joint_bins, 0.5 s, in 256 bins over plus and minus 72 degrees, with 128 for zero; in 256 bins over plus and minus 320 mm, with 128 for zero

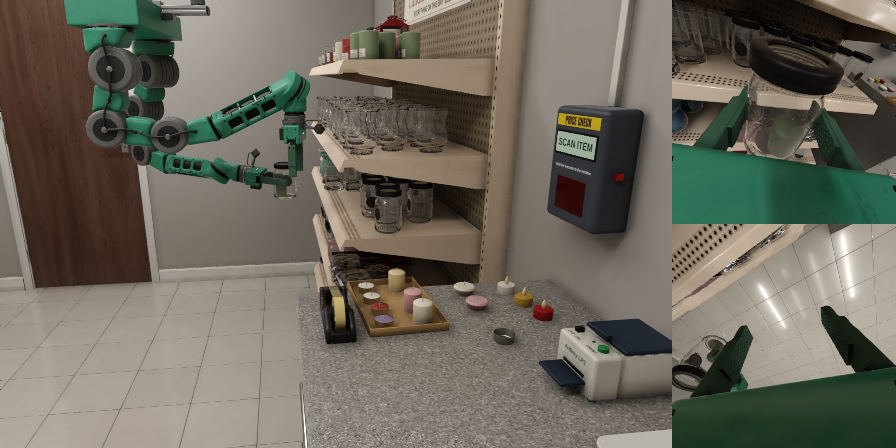R joints -2 -13 82 46 114 154 129, 484 -218 168, -1 0 -100, -22 -98 0, 92. L joints -37 -34 19 104 -66 -31 -96, 457 20 90, 97 -20 -14, -20 -98 0, 73. Torso joints 435. Base. Camera 450 -1732 440, 10 95 -28, 99 -10 -1

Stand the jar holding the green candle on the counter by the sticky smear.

128 128 128 128 128 128 128 226 128 128 128 128 128 128 128 147 128 127 75 128
